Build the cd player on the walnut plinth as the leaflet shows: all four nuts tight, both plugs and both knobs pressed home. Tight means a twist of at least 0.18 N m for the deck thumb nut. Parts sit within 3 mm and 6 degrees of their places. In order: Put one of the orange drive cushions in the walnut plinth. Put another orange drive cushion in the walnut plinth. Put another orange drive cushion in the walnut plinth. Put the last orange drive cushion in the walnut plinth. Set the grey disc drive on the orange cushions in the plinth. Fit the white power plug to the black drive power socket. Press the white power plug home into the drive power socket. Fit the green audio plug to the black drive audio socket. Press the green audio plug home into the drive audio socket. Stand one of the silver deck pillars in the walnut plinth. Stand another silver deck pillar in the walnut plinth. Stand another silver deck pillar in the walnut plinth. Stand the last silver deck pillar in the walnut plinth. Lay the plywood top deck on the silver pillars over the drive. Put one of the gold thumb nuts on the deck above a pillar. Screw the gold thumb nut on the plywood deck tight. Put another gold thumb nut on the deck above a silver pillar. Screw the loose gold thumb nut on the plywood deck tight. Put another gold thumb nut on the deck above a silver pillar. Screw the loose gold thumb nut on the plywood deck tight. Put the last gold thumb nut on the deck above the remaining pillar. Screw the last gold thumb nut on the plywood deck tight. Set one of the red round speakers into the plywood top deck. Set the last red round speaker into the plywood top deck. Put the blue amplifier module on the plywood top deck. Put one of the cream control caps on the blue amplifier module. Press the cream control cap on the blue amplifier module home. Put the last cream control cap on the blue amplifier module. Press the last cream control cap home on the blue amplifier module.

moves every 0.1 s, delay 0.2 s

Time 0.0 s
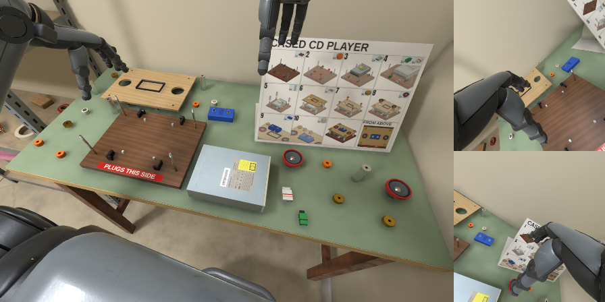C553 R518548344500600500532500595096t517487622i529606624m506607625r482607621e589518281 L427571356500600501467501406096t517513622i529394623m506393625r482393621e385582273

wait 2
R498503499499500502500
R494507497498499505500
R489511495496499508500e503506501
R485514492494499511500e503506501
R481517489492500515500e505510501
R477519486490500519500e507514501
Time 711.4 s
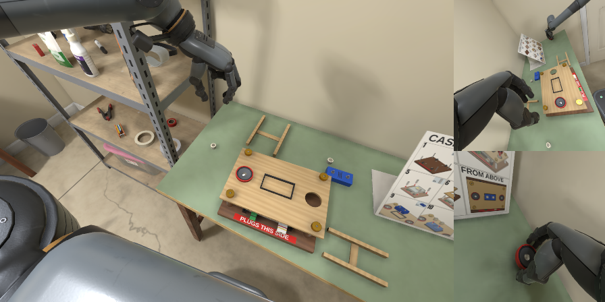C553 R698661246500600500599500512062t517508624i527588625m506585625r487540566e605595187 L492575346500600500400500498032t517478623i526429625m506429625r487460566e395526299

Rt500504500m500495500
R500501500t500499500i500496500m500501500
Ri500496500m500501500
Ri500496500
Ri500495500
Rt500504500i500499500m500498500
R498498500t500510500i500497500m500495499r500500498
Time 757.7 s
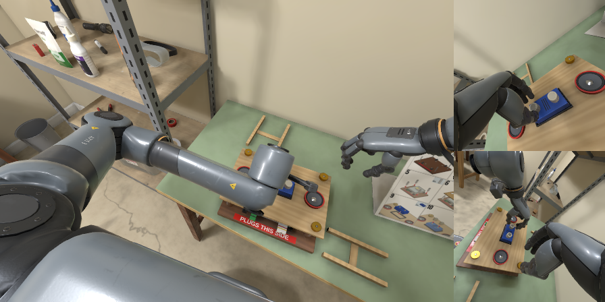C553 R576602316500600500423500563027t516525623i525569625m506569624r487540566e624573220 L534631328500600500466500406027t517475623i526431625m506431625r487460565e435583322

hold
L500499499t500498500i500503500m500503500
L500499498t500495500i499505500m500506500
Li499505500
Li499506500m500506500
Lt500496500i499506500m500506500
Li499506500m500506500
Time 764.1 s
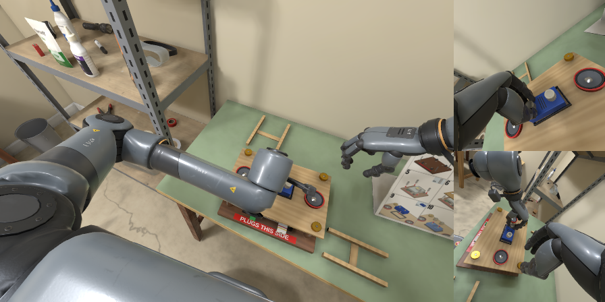C553 R576601316500600500423500563027t516525623i525569625m506569624r487540566e624573220 L533634327500600500466500406014t516469624i525439625m506437624r487459557e435585321

Lt500502500i500497500m500497500
Lt500506500i501492500m500493500r500501501
L500501500t501513500i502483500m500486501r500501504
L500500500t501517500i502476499m500478501r500501506
L500499500t500515500i502475498m500475500r500501506
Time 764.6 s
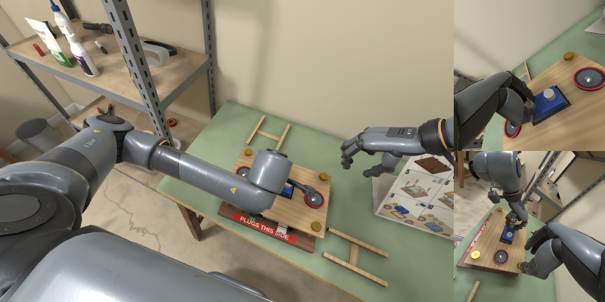C553 R576601316500600500423500563027t516525623i525569625m506569624r487540566e624573221 L534635328500600500466500406020t516472623i525437625m506434623r487459558e435585321

L500496501t500509500i501489499m500480499r500500505
L499481504500501500500t500503500i500500501m500498500e498489505
L496468509500502500500i499505501m500507501e494482508
L488467523500504500500m500509501e482477506
L481473537500507500500i500502500e470474502
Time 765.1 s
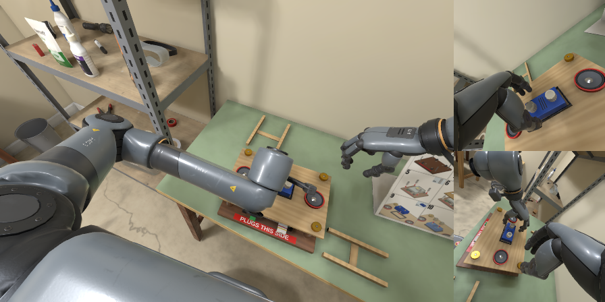C553 R576602316500600500423500563027t516525623i525569625m506569624r487540566e624573220 L533632328500600500466500406064t517490624i527412624m506407623r487460566e435583322

L477478545500508500500e466472498
L475480546500507500500i500501500e468472496
L472480544500504500500
L470478540500502500500
L468476536500500500500
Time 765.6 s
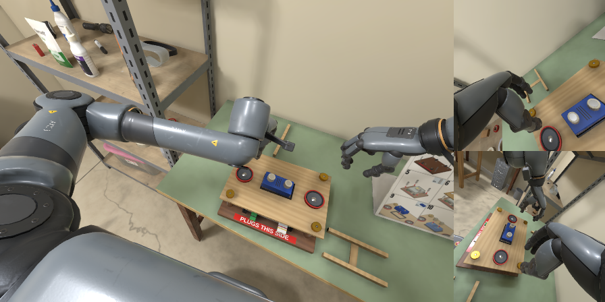C553 R576601316500600500423500563027t516525623i525569625m506569624r487540566e625573220 L524617347500600500455500411057t517490624i527416625m506416625r487460566e421569322

L465473532
L462471526500499500500
L460469520
L458468513500502500500
L458469508500506500500e472463471
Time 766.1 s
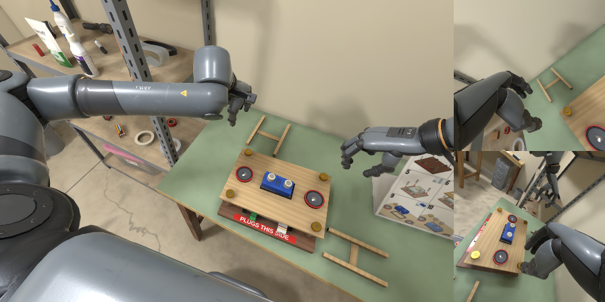C553 R576601316500600500423500563027t516525623i525569625m506569624r487540566e624573220 L505603365500600500454500411057t517490624i527416625m506416625r487460566e406556316

L462478504500508500500
L469488501500508500500
L482496501500505500500
L494499501
hold
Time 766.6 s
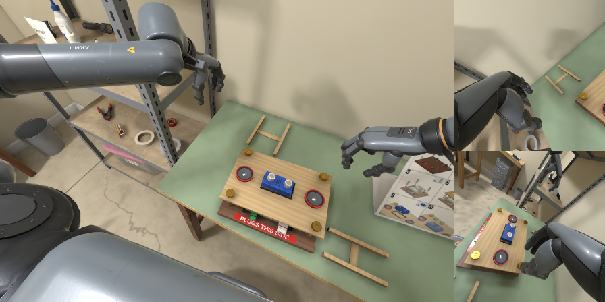C553 R576601316500600500423500563027t516525623i525569625m506569624r487540566e625573221 L483590369500600500445500417057t517490624i527416625m506416625r487460566e392539300

R501500500 L502500500
L503502499500501500500t500498500i500503500m500503500
L512511494500506500500t500492500i499508500m500508500
L523522488500511500500t500488500i499512500m500512500
L531530484500514500500t500487499i500506500m500506499r500500499
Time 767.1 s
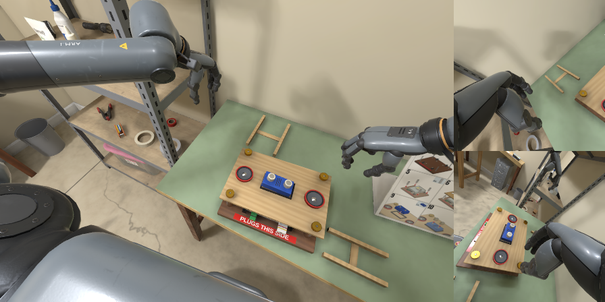C553 R576601316500600500423500563027t516525623i525569625m506569624r487540566e624573220 L483590369500600500444500417056t517490624i527417625m506416625r487460566e392539300

L534535481500514500500t500501500i500501500m500501500r500500501
L536537479500513500500t500499500i500502500m500503500
R500500500 L536537478500511500500t501487497i499509498m500508498r500500499
L535535476500507500500t503465488i498519495m500518494r500500497
L535531473t500499500i500501500m500500501r500500499
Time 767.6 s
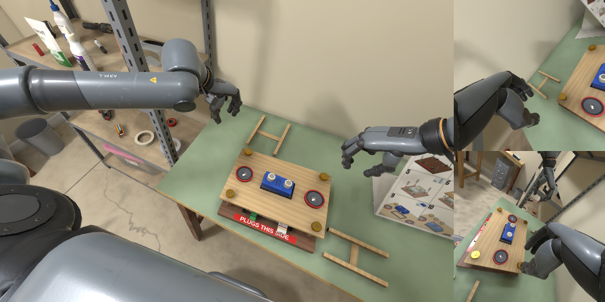C553 R576601316500600500423500563027t516525623i525569625m506569624r487540566e624573220 L500606361500600500426500433039t517481624i526425625m506425624r487460567e398551309

L535526469500497499500t499511503i501494502r500500501
L535521464500492499500
L534515460501489500500m500497501e531533509
L533510458501488500500
L528505463500490500500
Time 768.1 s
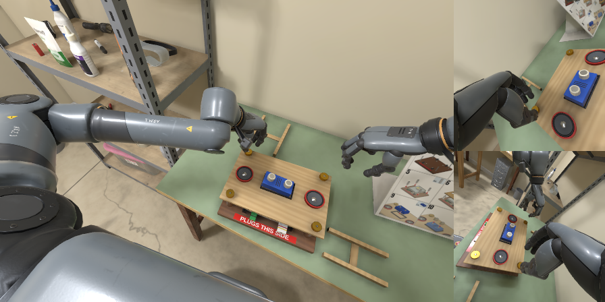C553 R576601316500600500423500563027t516525623i525569625m506569624r487540566e625573220 L519622345500600500425500434029t517475623i526430625m506429625r487460566e410570316

L522503469500492500500
L513501482500495500500
hold
hold
L499500500
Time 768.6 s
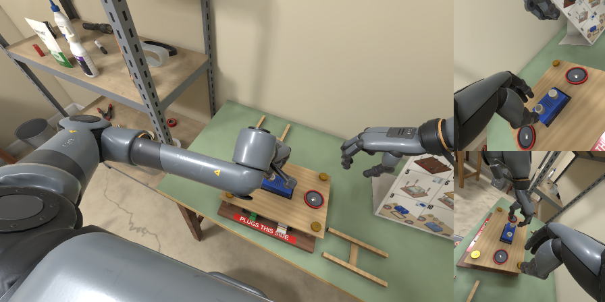C553 R576602316500600500423500563027t516525623i525569625m506569624r487540566e624573221 L532626328500600500438500422032t517478624i526429625m506429625r487460566e426583319

hold
hold
L501508500
L501515500
L500517500
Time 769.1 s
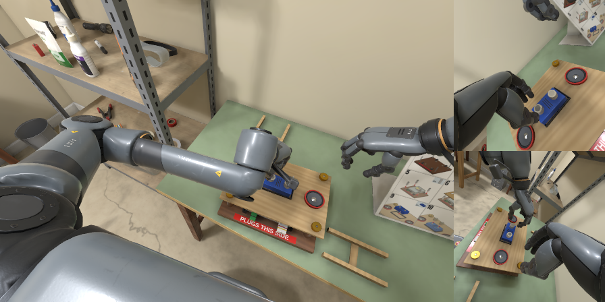C553 R576602316500600500423500563027t516525623i525569625m506569624r487540566e624573220 L533626328500600500438500422032t517478624i526429625m506429625r487460566e426584319

L500514499
L500511499
L500507500
hold
L500501500
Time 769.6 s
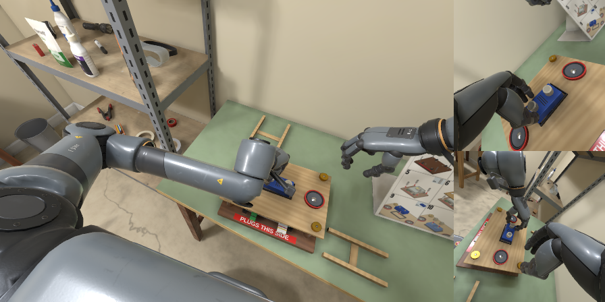C553 R576602316500600500423500563027t516525623i525569625m506569624r487540566e624573220 L533633328500600500438500422032t517478624i526429625m506429625r487460566e427587317

hold
hold
Lt500496500i500503500m500504500
Lt500494500i499506500m500506500
Lt500494500
Lt500495500i499506500m500506500
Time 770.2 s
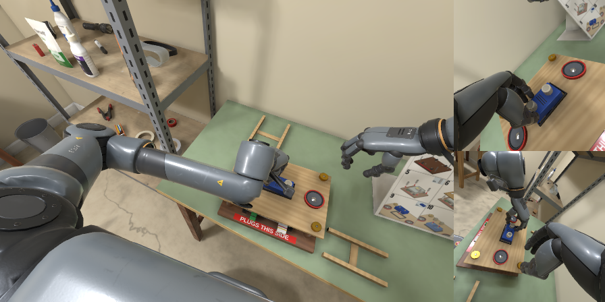C553 R576602316500600500423500563027t516525623i525569625m506569624r487540566e624573220 L533634328500600500438500422029t517476624i526430625m506430625r487460566e426587317

Lt500496500i499506500m500506500
Lt500496500i499506500m500506500
Lt500500499i500502500m500506500
Lt500497499i500503499m500502499
Lt501491498i500504498m500503498r500500499
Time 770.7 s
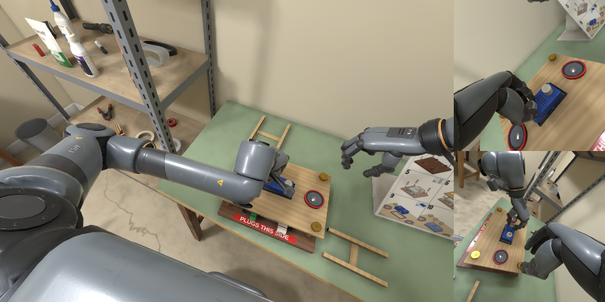C553 R576602316500600500423500563027t516525623i525569625m506569624r487540566e624573220 L533634328500600500438500422016t517471624i525438625m506439625r487460566e426587317

Lt501488497i500505498r500500497
Lm500503498
Lm500504498r500500497
Li500506499m500505498r500500497
Lr500500497
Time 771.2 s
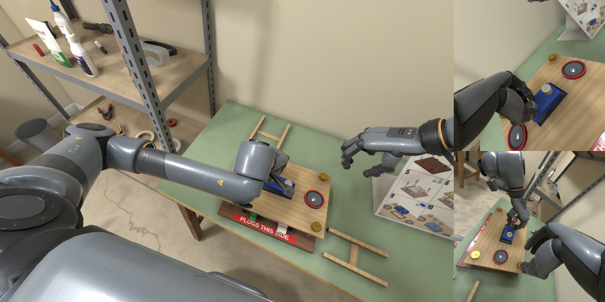C553 R576602316500600500423500563027t516525623i525569625m506569624r487540566e624573220 L533634328500600500438500422014t516469623i525438625m506439625r487460564e426587317

hold
L501500499r500500497
L502500499
L503500499
L503500499r500499498e503498503
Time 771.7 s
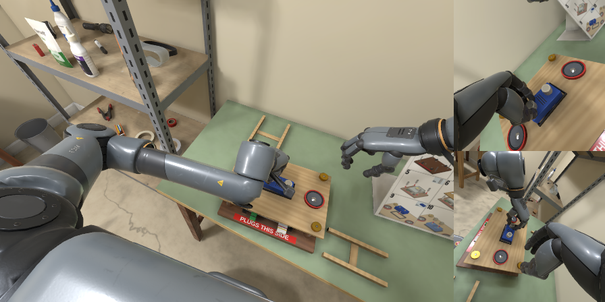C553 R576602316500600500423500563027t516525623i525569625m506569624r487540566e624573220 L533634328500600500438500422014t516469623i525438625m506439625r487460560e427587317

L501501500499500498500
L498502500499500497500
L497503500498500496500r500499499
L498504500498500496500
L499502501499500497500
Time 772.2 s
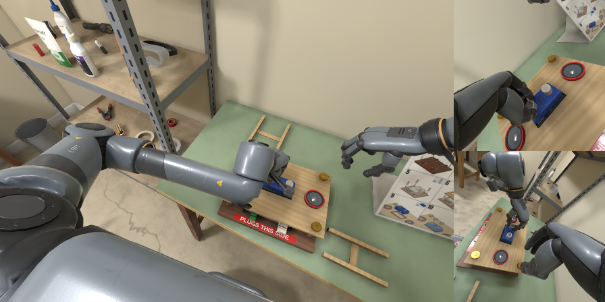C553 R576601316500600500423500563027t516525623i525569625m506569624r487540566e624573220 L534635327503600499438501422014t516470623i525439625m506440624r487459557e426587317

hold
L500500500
hold
Lt501493499i500504499m500503499r500499500
Lt500498500i500501500m500501500
L501499500t500501500i500499500m500499500r500501500
